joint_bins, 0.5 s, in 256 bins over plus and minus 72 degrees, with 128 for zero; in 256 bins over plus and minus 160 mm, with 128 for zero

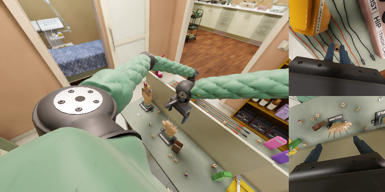R joints 103 -5 -117 110 -87 59 114, 493 263 1108, 0 0 -100, 5 100 0, 96. L joints 72 40 -100 55 97 -68 -121, 917 453 885, -10 -9 -99, -71 70 0, 17. Torso joints 916. Base. Head 53 46. Camera 118 72 1675, 41 55 -73, 80 -60 -1

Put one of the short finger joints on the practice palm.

137 143 131 130 137 134 132 223 140 140 130 151 126 119 151 0 127 128 128 128 128 128
